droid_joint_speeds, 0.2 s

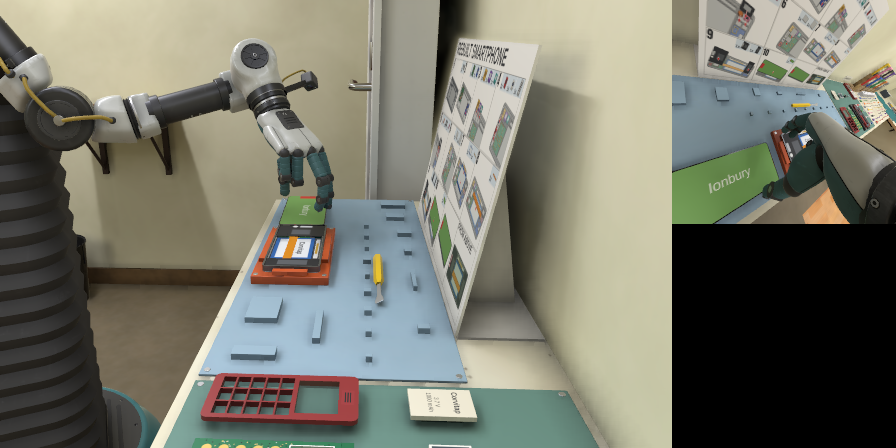R joints 26 4 78 -31 -89 67, 523 -358 880, 0 0 -100, 32 -95 0, 85, tips 15 -3 124, 24 97 125, 6 97 125, -10 40 66, -22 39 59. Torso joints 398. Base. Camera 243 -1160 1132, 36 87 -34, 92 -39 0

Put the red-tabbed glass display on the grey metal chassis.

[-0.22, -0.05, 0.42, 0.41, 0.49, -1.18, 0.12, 0.000, 0.000, 0.000, 0.000, 0.000, 0.000, 0.000, 0.000, 0.000, 0.000, 0.000, 0.000, 0.000, 0.000, 0.000, 0.000, 0.000, 0.000, 0.00]
